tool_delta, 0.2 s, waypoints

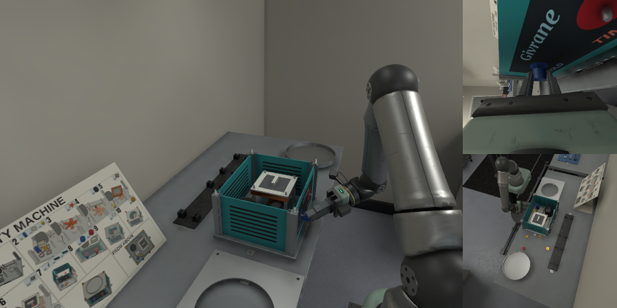R 212 576 716, -90 35 -26, 21 87 45, 26. Base. Camera 671, -2 44 90, 100 5 0

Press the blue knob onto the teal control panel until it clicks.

R501500501500500500474 B500500500
